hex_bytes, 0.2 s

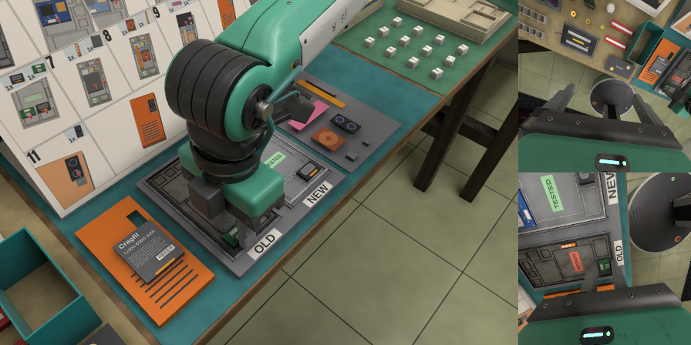R -24 439 278, 3 100 -3, 73 -5 -68, 25. L -195 233 47, 0 100 0, 49 0 87, 110. Camera 467, 1 77 64, 100 -1 0

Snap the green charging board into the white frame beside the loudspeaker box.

800800800800800800CCD800800800800800800000
